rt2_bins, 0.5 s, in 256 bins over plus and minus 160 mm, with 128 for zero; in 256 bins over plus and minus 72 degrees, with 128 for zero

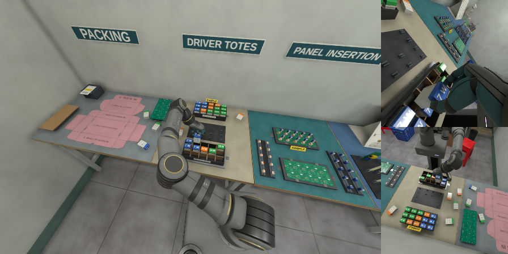R 448 176 139, -11 3 -99, -9 -100 -2, 22, tips 13 15 105, 13 62 105, 6 36 59. Base. Camera 15 169 751, 62 7 -78, 12 -99 0

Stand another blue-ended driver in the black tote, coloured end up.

0 128 128 85 129 128 128 235 128 130 128 128 126 127 128 128 125 128 128 128
